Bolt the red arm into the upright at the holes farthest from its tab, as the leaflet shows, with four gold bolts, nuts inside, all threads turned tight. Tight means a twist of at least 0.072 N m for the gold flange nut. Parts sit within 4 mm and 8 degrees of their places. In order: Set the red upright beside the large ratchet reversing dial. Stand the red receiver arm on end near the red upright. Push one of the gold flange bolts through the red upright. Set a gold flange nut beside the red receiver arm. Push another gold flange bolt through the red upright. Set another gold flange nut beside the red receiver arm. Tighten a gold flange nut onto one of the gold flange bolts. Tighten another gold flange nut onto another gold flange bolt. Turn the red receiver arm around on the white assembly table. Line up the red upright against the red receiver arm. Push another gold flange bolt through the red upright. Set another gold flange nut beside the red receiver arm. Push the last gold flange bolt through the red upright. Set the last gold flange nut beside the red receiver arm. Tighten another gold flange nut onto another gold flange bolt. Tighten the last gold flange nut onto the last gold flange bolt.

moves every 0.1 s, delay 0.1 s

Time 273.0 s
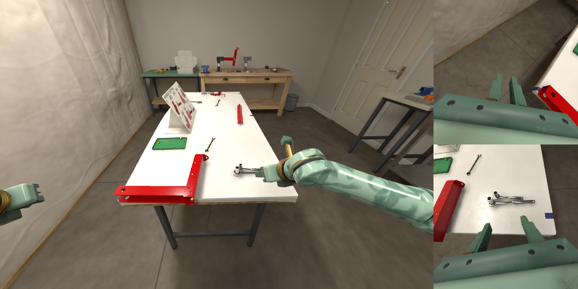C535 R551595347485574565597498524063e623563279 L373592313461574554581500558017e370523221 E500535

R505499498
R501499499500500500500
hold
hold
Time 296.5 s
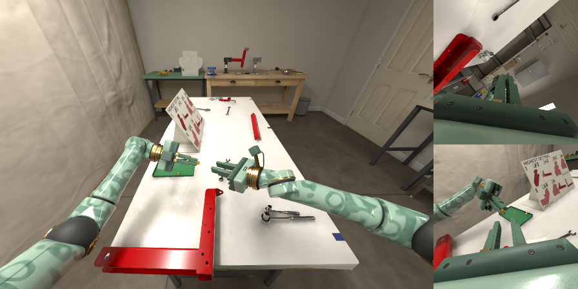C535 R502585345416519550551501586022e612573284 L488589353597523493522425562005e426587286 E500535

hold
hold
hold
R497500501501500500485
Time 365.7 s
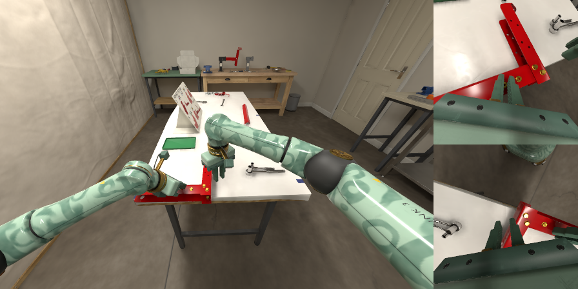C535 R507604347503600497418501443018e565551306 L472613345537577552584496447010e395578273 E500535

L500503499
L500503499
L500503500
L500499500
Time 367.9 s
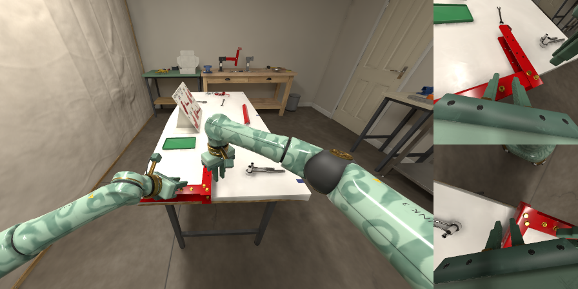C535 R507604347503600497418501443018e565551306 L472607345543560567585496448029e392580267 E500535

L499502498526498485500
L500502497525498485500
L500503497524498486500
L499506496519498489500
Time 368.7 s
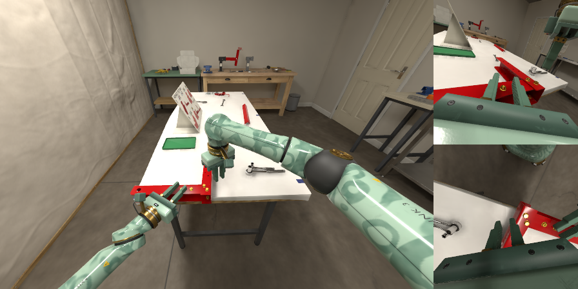C535 R507604347503600497418501443018e565551307 L472610344549502587587496451029e407607235 E500535

L500501500500500500500
hold
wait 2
L500500499
L500501499
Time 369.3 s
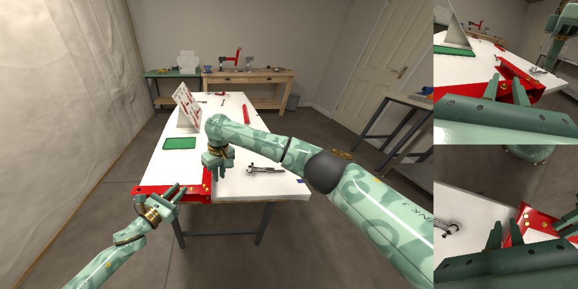C535 R507604347503600497418501443018e565551306 L472611344549502587587496451029e408608235 E500535

L500502499
L500502500
L500502500
L501502499
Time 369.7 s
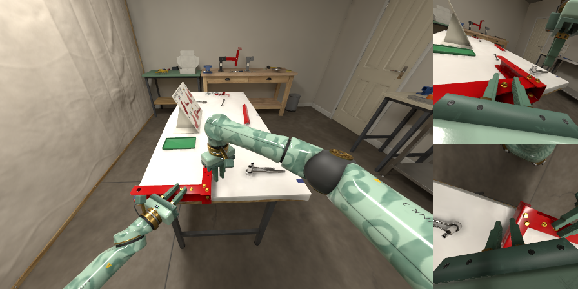C535 R507604347503600497418501443018e565551306 L472612344549502587587496451029e408608234 E500535

L501503499
L500499500
hold
hold
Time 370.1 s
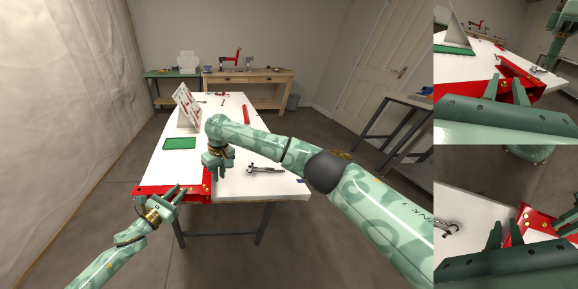C535 R507604347503600497418501443018e565551307 L472613344549502587587497451029e409608234 E500535

L500500499
hold
hold
L499499499500500500491
L498498498
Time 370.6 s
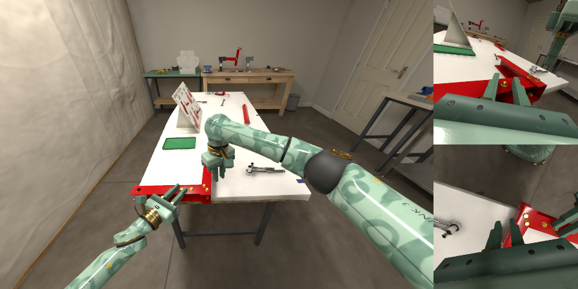C535 R507604347503600497418501443018e565551307 L472613344549502587587496451029e409608234 E500535

L498497498
L498498498499500500500
L499499498
hold
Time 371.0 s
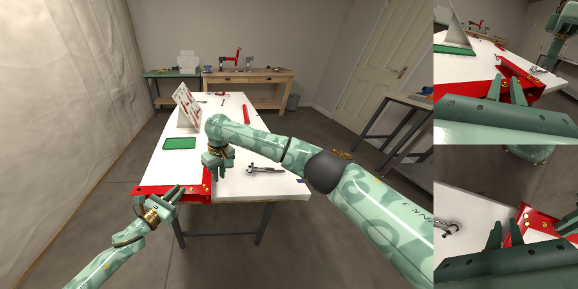C535 R507604347503600497418501443018e565551307 L471612344549502587587496451020e407607234 E500535

hold
hold
L500499500500500500480
hold
hold
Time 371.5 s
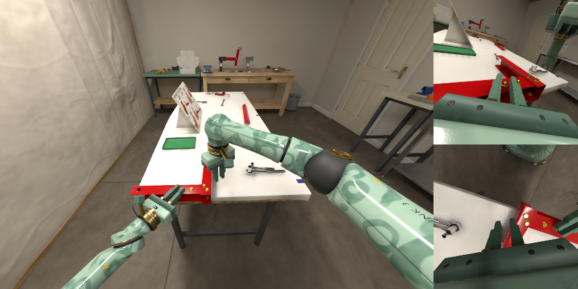C535 R507604347503600497418501443018e565551306 L471612344549503587587496451010e407607234 E500535

hold
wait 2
R494502499 L499497498
R486505499 L497493494
R476508499 L491493484499500498500
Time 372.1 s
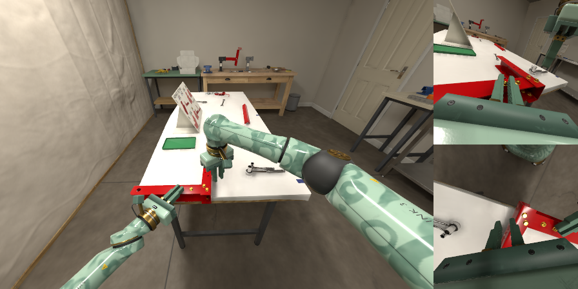C535 R505605347503600497418501443018e563551306 L470611343549503587587496451010e406607234 E500535

R470509499 L487495475498500495500
R474508499 L491498475492500484500
R482505500 L497502482485500473500
R491502501 L505505490480500464500
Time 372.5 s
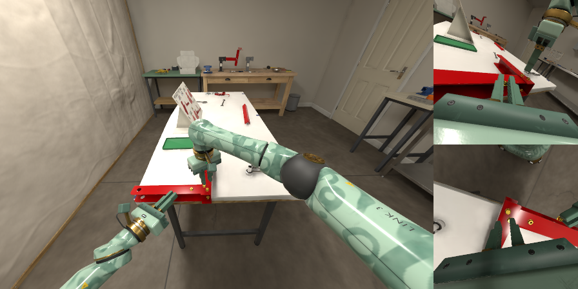C535 R494608347503600497418501443018e552553305 L467610334549502587585476452010e403605225 E500535

L509506496477499459500
L510506498475499458500
L511506498475500457500
L511507498476500458500
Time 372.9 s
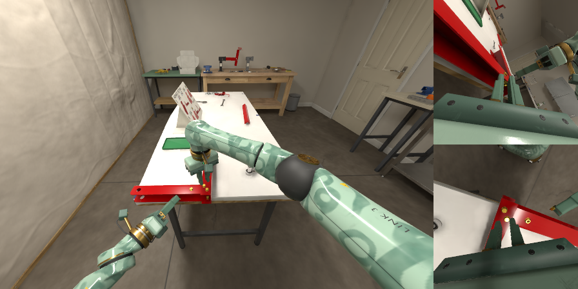C535 R493609347503600497418501443018e548553304 L470612332550502587550418473010e407607221 E500535

R500500499 L510507497476500458500
L510506497475500458500
L510506498475500457500
L510506498476500458500
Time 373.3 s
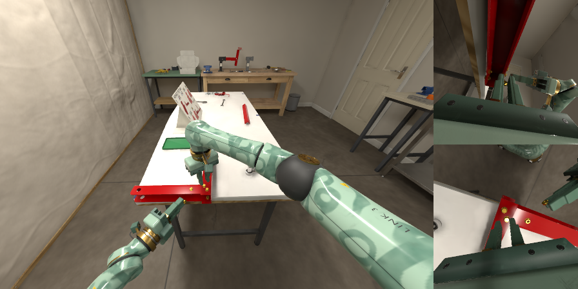C535 R493609346503600497418501443018e549553304 L475615331550500586486401508010e412610220 E500535

L510507498476500458500
L510507498475500458500
L510506498475499458500
L510507498476499458500
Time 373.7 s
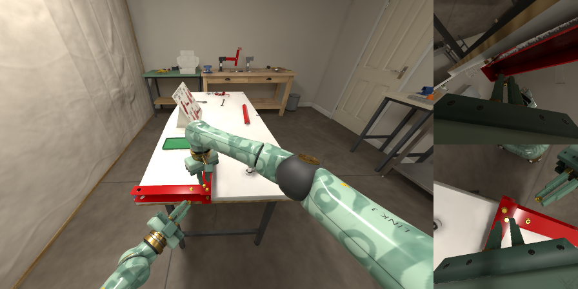C535 R493609346503600497418501443018e549553304 L479618330550499587431440540010e417612220 E500535

L510506499478500460500
L511504503483500470500
L510503507488500480500
L508501508494500490500
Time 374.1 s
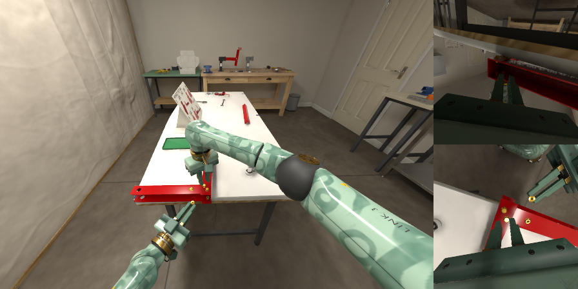C535 R493609346503600497418501443018e549553304 L484621331549499587413497549010e422614220 E500535

L505500508
L503500504
hold
hold
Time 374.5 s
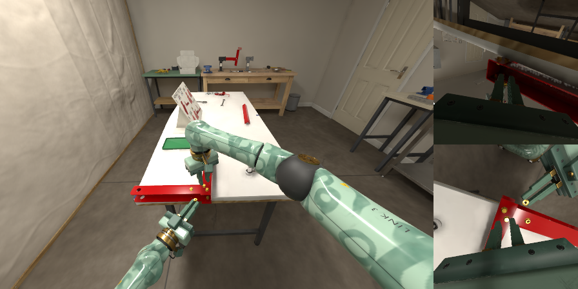C535 R493609346503600497418501443018e549553304 L486621334549499587413503549010e425615223 E500535

hold
hold
L501499502
L503499505
L506499509499500500500
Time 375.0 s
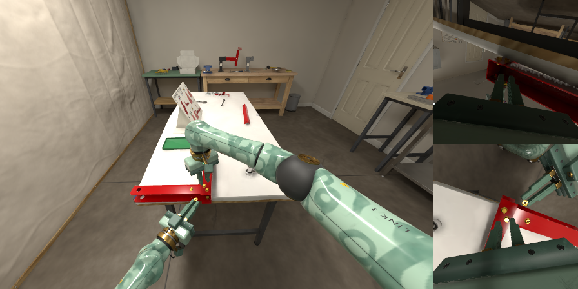C535 R493609346503600497418501443018e549553304 L486621334549499587413503549010e426615223 E500535

L508500512
L508500513
L508499513
L508499513
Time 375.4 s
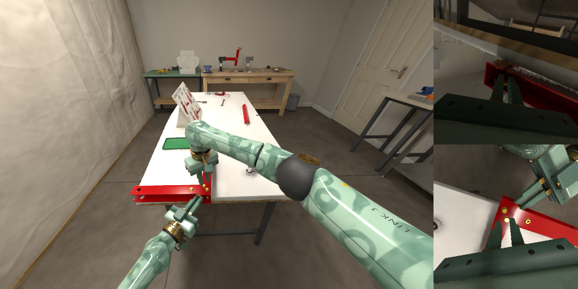C535 R493609346503600497418501443018e549553304 L490621340549500587413504549010e430616227 E500535

L508500513
L507500511
L505499508
L502499504
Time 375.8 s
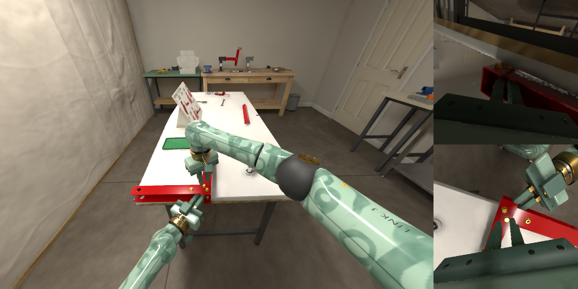C535 R493609346503600497418501443018e549553304 L493621345549500587413503549010e434617232 E500535

hold
L500499500
L500498500
L500497499
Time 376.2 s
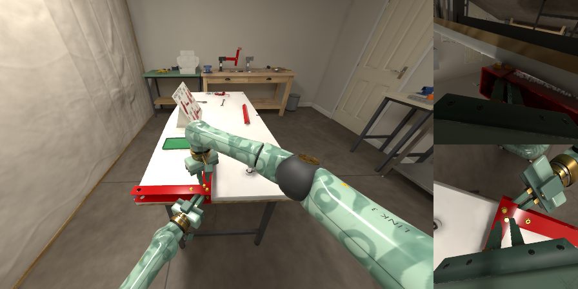C535 R493609346503600497418501443018e549553304 L493621346549500587413503549010e435617233 E500535

L500497499
hold
hold
hold
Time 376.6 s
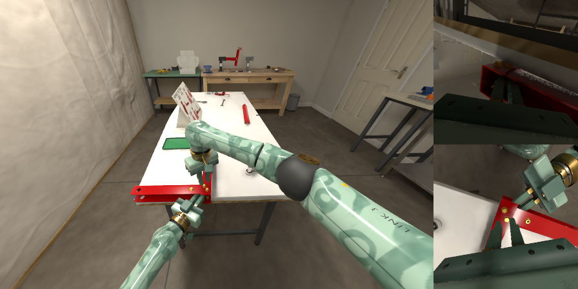C535 R493609346503600497418501443018e549553304 L493620346549500587413503549010e436617233 E500535

hold
L500498499
L500497499
L500497500
L500497500
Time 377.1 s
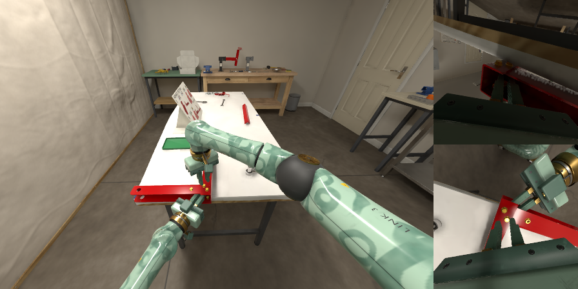C535 R493609346503600497418501443018e549553304 L493620346549500587413503549010e437617232 E500535

L500497500
L500497500
L500496500
hold
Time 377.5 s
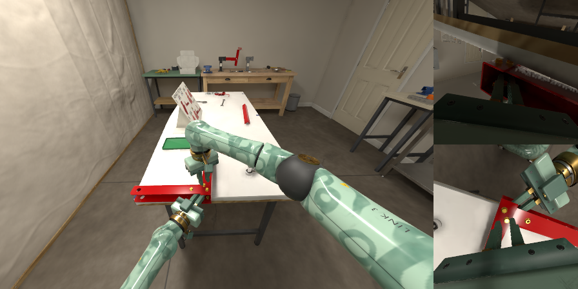C535 R493609346503600497418501443018e549553304 L493619346549500587413503549010e438617232 E500535

L500499500
hold
hold
hold
